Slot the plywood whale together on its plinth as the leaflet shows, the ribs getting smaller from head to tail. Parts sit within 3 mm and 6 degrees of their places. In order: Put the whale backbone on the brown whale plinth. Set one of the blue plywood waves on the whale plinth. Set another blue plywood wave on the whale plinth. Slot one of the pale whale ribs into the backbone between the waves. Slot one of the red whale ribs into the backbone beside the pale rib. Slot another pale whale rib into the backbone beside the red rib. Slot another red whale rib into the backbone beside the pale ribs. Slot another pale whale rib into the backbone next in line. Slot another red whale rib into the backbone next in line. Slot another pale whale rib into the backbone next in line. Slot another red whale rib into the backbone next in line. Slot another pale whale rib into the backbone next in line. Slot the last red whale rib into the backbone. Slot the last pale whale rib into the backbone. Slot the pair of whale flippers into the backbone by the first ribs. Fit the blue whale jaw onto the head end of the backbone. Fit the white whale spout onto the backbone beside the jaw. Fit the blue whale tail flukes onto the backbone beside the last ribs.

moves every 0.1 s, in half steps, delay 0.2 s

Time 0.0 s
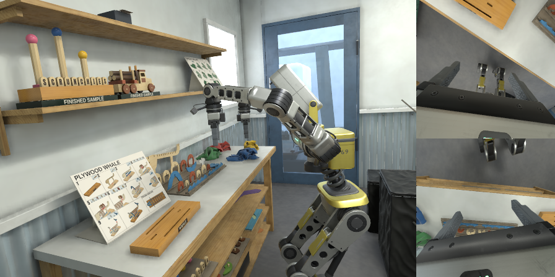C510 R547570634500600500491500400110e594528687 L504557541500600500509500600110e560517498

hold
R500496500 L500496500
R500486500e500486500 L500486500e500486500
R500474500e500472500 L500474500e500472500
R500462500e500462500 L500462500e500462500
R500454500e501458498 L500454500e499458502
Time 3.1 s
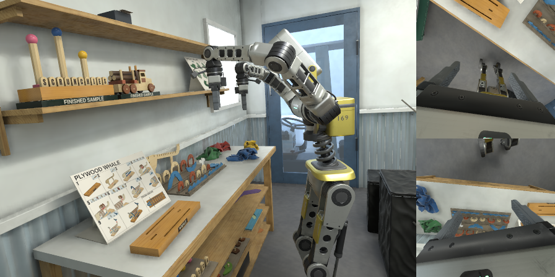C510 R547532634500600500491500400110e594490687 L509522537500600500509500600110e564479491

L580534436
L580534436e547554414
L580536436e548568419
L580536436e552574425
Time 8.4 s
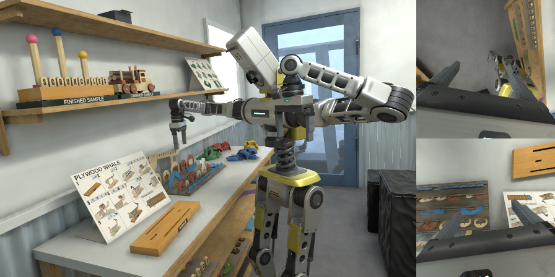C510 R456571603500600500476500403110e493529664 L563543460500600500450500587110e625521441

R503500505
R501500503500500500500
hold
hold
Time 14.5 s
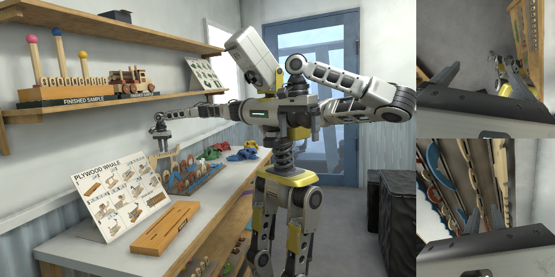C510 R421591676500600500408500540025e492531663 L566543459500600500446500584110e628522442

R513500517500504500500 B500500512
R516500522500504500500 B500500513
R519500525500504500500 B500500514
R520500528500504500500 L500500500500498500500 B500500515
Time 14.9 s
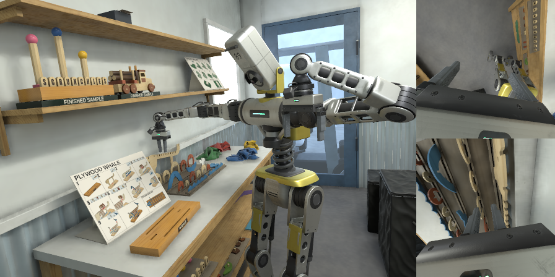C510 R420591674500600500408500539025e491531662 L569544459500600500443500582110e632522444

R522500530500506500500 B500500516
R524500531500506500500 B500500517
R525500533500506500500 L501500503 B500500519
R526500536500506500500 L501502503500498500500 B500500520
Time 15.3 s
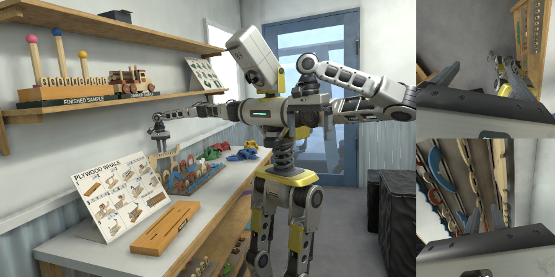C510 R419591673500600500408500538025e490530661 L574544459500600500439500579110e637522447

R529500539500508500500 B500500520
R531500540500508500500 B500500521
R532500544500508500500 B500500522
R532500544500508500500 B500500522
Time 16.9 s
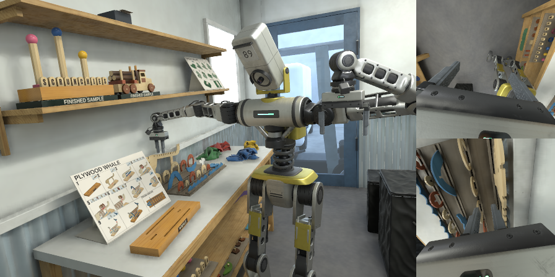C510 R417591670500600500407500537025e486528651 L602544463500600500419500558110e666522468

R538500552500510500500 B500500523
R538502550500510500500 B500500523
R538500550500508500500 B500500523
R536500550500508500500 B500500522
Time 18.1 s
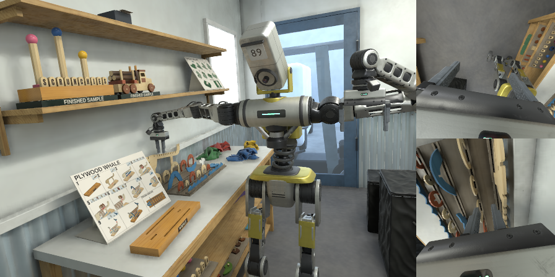C510 R418591671500600500407500537025e483528640 L621544470500600500409500541110e683522488

R525500533500506500500 B500500513
R524500531500506500500 B500500513
R520500528500506500500 B500500511
R518500527500506500500 L501500498500502500500 B500500510
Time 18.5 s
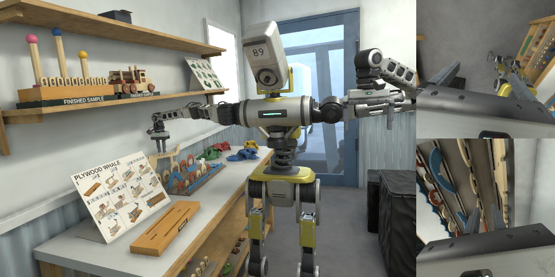C510 R419591672500600500407500538025e481529637 L625544472500600500408500538110e686522493

R517500525 B500500508
R517500520500504500500 B500500507
R515500520 L498498499 B500500505
R511500516500502500500 L498498499500502500500 B500500504
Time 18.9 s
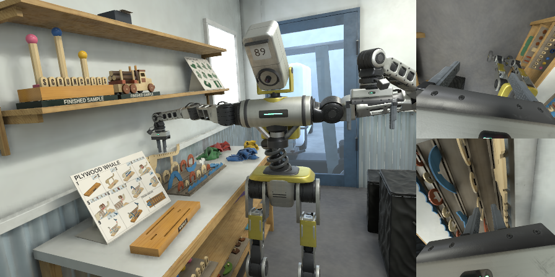C510 R420591673500600500408500538025e480529635 L628544473500600500407500536110e688522496

R507500511502502501500 B500500503
R508500509 L501500498
R508500509500502500500 L499500497 B499500500
R504500506 L497500497500502500500 B498500500
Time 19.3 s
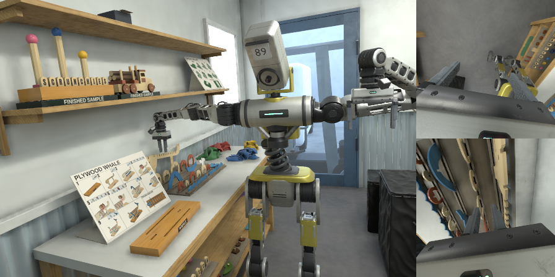C510 R421591675500600500408500539025e480530634 L629543474500600500407500536110e689522497

R501500498 L496500499 B496500500
R497500491 B494500500
R494500487 B493500500
R492500485 B491500500
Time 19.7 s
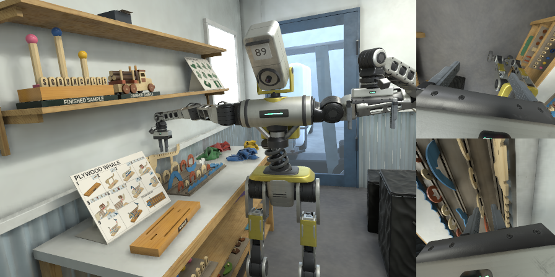C510 R422591676500600500408500540025e481530635 L629543474500600500407500537110e689521498

R492500480 B489500500
R492500479e509502505 B488500500
R491500476 B487500500
R488500473 B486500500
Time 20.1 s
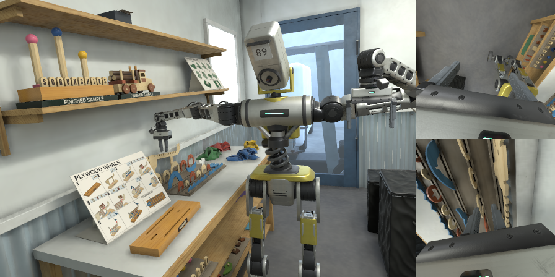C510 R422591676500600500408500540025e483529639 L630543478500600500407500537110e690521502

R488500471 B485500500
R488500471 B485500500
R488500471 B484500500
R489500469 B484500500
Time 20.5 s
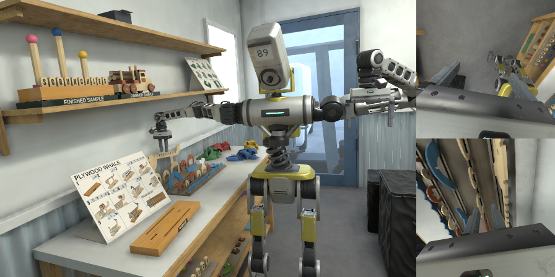C510 R422591676500600500408500540025e487528646 L632543483500600500407500537110e692521507

R489500469 B484500500
R488500471 B484500500
R488500471 B484500500
R488500473 B485500500
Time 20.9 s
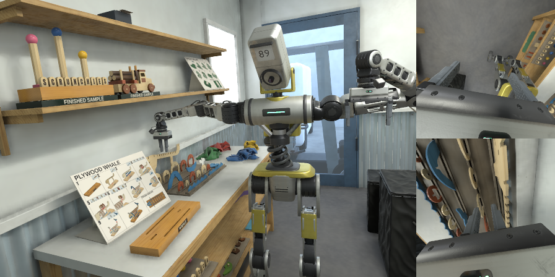C510 R422591676500600500408500540025e489527652 L635543490500600500407500537110e695521514

R490500473 B486500500
R490500473 B487500500
R491500476 B488500500
R492500480 B489500500
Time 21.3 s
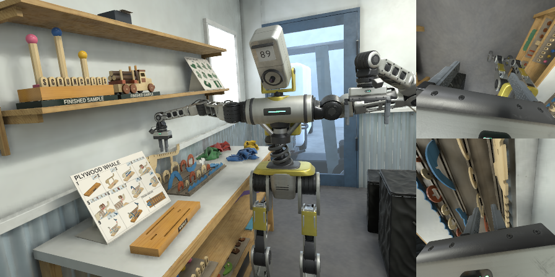C510 R422591677500600500408500540025e491527658 L637543496500600500407500537110e697521520

R493500483 B491500500
R494500485 B492500500
R496500488 B494500500
R496500492 B496500500
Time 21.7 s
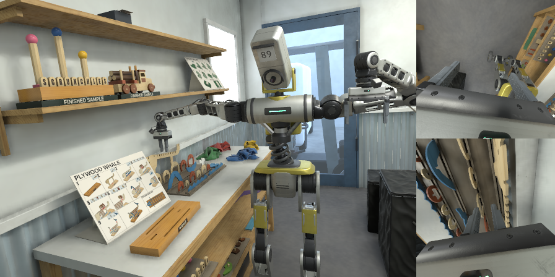C510 R422591677500600500408500540025e492526662 L639543501500600500407500537110e699521524

B498500500
R499500496 B499500499
R499500496 B500500498
R497500495 L496500499 B500500495
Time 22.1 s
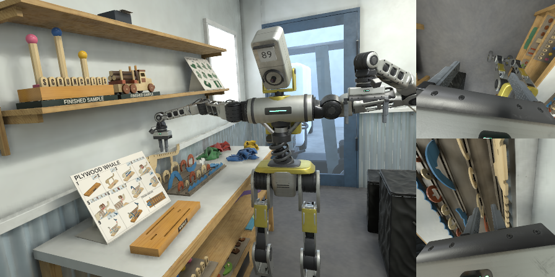C510 R422591677500600500408500540025e492526663 L640543502500600500407500537110e700521526

R494500492 L495500496500502500500 B500500492
R494500487500498500500 L493500496 B500500489
R491500482500496500500 L493500496500502500500 B500500487
R489500477500496500500e495504496 L493500496500502500500 B500500485
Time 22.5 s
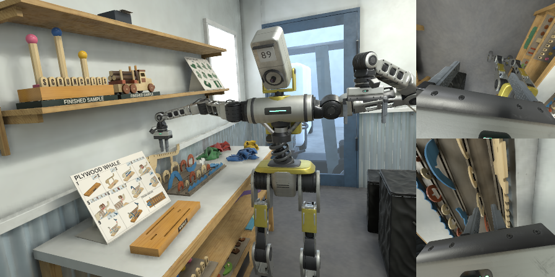C510 R423591678500600500409500541025e493526664 L638543501500600500408500538110e699521524

R484500472500496500500e489506494 L493500496500502500500 B500500483
R483500469500494500500e485504493 L492500498500502500500 B500500481
R480500464500492500500 L494500498500502500500 B500500480
R478500459500492500500 L494500498500502500500 B500500478
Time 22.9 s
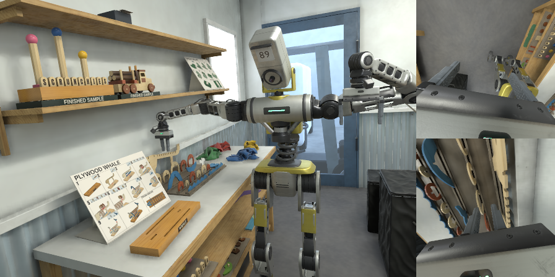C510 R424591680500600500410500543025e494526667 L632543498500600500410500544110e695518519

R476500456500492500500 L495500496 B500500477
R475500454500492500500 B500500477
R472500451500492500500 B500500477
R473500449500492500500 L500500500 B500500478
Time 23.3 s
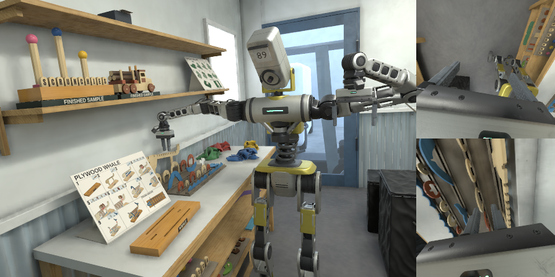C510 R425591682500600500410500543025e496526671 L625543495500600500414500551110e689517511

R473500449500492500500 B500500478
R472500451500492500500e479506487 B500500479
R473500453500490500500 L502500501 B500500480
R475500454500492500500 L504500501 B500500482
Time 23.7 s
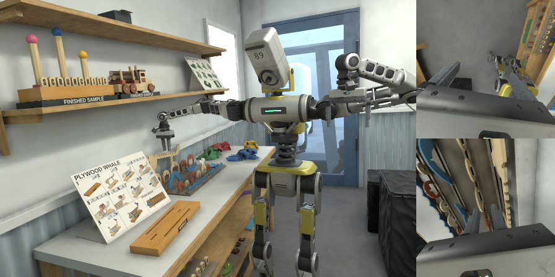C510 R425591682500600500410500544025e496525675 L618543492500600500417500556110e684517504

R476500456500492500500 L506500502 B500500484
R478500459500492500500 L506500502500498500500 B500500486
R480500464500494500500 L506500502 B500500489
R483500469500496500500 L508500502500498500500 B500500491
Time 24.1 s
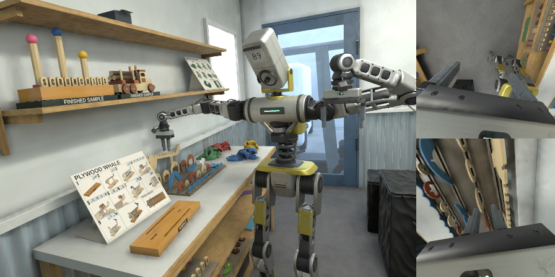C510 R425591682500600501410500543025e496526677 L613543491500600500421500561110e679518499

R487500475499496502500 L508500502500498500500 B500500494
R490500480499496502500 L508500502500498500500
R490500484500496500500 L509500503500498500500
R492500487 L508500501500498500500
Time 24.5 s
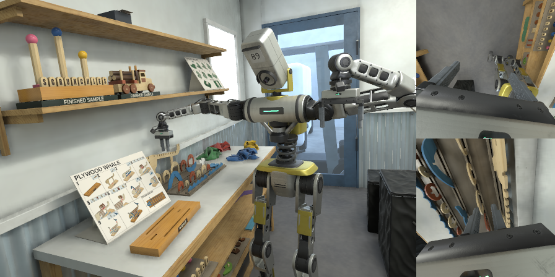C510 R423591679500600500409500542025e495526677 L612543491500600500422500562110e677519497

R496500492 L504500501500498500500
L502500501
hold
hold
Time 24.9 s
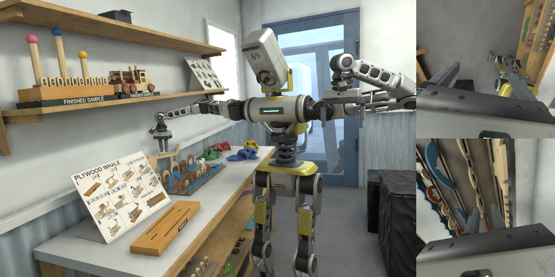C510 R422591676500600500409500541025e493526676 L613543491500600500421500561110e678521497

R492492510
R484486524
R472490541
R465498554500502500500
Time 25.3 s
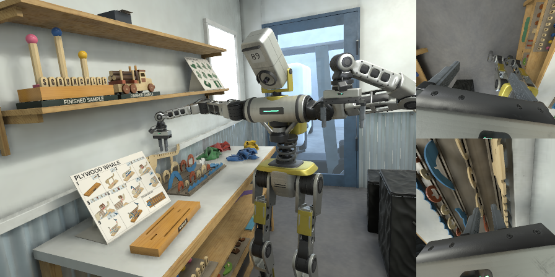C510 R421590678500600500409500541025e493526676 L614543491500600500421500561110e678521497

R470508545
R481514532
R491510516
hold
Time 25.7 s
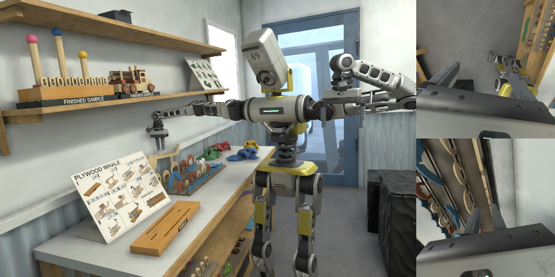C510 R415590687500600500409500541025e485528670 L614543491500600500421500561110e678521497

hold
hold
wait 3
R495502496
R492506493500498500500
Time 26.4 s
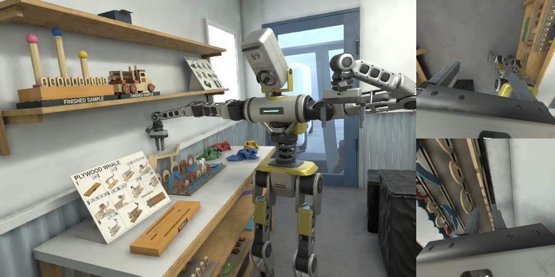C510 R414591689500600500409500541025e483529668 L614543491500600500421500561110e678521497

R492512491
R494520494
R497536497
R498546499
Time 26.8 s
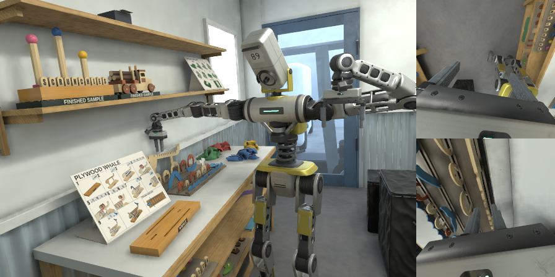C510 R413593687500600500409500541025e482529667 L614543491500600500421500561110e678521497

R500542500
R499532502
R500516500
R500504500
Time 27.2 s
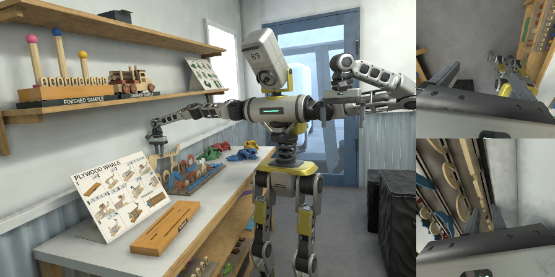C510 R412602687500600500409500541025e479531665 L614543491500600500421500561110e678521497

hold
R502500501500500500475
hold
hold
hold
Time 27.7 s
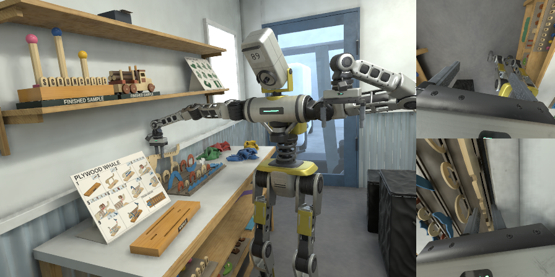C510 R412603687500600500409500541014e479532664 L614543491500600500421500561110e678521497

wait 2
R500490500
R500478500
R500462500
R501452498
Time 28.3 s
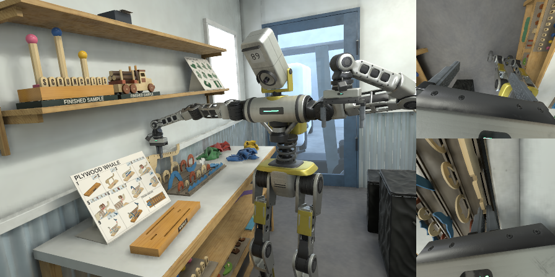C510 R412602687500600500409500541006e479531664 L614543491500600500421500561110e678521497

R508452490502500507500e536486537
R513456479506500515500e563484557
R521460469508500520500
R526466458509498524500
